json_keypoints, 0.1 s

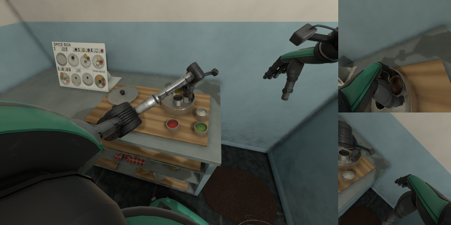R 581 -80 255, 0 0 -100, 91 42 0, 96, tips 15 -12 123, 21 106 124, 4 106 125, -13 107 122, -28 104 102. L 637 252 56, 0 0 -100, -71 -70 0, 41, tips 16 -8 124, 15 -84 125, 6 -45 67, -10 -42 58, -22 -40 52. Base. Camera 113 42 505, 57 38 -73, 50 -86 -5
{"right": {"points": [581.3, -80.3, 375.3, 528.0, -104.2, 255.5, 633.5, -55.9, 255.2], "thumb": [15.0, -12.0, 123.1], "index": [21.1, 105.6, 124.2], "middle": [4.0, 106.3, 125.3], "ring": [-12.5, 106.7, 121.6], "little": [-28.1, 104.4, 102.2]}, "left": {"points": [637.7, 251.3, 176.4, 615.8, 230.2, 56.4, 659.0, 273.2, 56.4], "thumb": [15.9, -8.4, 124.3], "index": [14.7, -84.1, 125.0], "middle": [6.2, -44.6, 67.0], "ring": [-10.0, -42.1, 57.9], "little": [-21.9, -40.5, 52.3]}, "base": [0.0, 0.0, 0.000]}

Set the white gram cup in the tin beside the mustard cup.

{"right": {"points": [581.2, -80.2, 375.4, 528.0, -104.1, 255.6, 633.4, -55.8, 255.2]}, "left": {"points": [637.9, 251.3, 183.0, 616.0, 230.1, 62.9, 659.3, 273.2, 63.0], "thumb": [15.1, -8.7, 124.3], "index": [14.7, -83.9, 125.0], "middle": [6.2, -44.6, 72.0], "ring": [-10.0, -40.1, 63.9], "little": [-20.9, -39.5, 58.2]}}
